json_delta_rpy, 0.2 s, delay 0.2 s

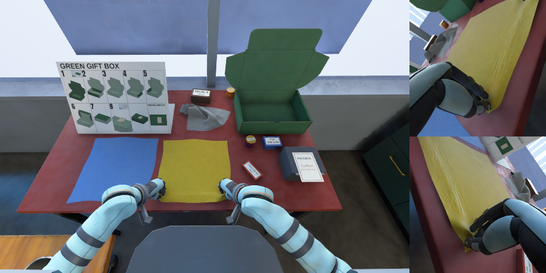R 297 -75 813, 0 0 -100, 86 50 0, 6, tips 12 30 105, 18 52 105, 4 44 105. L 298 158 813, 1 -1 -100, -87 49 -1, 2, tips 13 -30 105, 18 -45 106, 4 -44 106. Base. Head 0 52. Camera 83 0 1464, 59 0 -81, 0 -100 0

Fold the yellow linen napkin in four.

{"right": {"grip": 0.00, "thumb": {"thumb_x": 0.5, "thumb_y": 3.2, "thumb_z": -0.6}, "index": {"index_x": 0.1, "index_y": -1.0, "index_z": 0.0}}, "left": {"grip": 0.00, "thumb": {"thumb_x": 0.5, "thumb_y": -3.5, "thumb_z": -1.5}, "index": {"index_x": -0.3, "index_y": 1.5, "index_z": -0.8}, "middle": {"middle_x": 0.0, "middle_y": 1.5, "middle_z": -0.4}}}
